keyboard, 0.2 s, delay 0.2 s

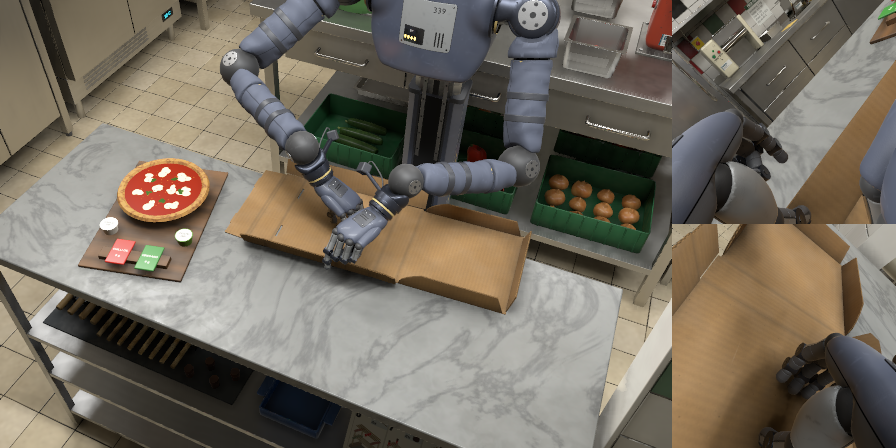R 31 1131 1079, -1 100 0, 86 0 -50, 44, tips 15 18 124, 22 79 125, 4 74 125, -12 77 122, -27 79 110. L 16 1087 926, -28 93 -23, 72 36 60, 30, tips 15 -16 125, 15 -77 125, 6 -44 74, -10 -40 66, -21 -39 59. Base. Camera 1149, 1 72 69, 100 -1 0

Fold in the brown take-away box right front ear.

R> z5 L> d1 f8 w3 x1 thumb 0 -1 -1
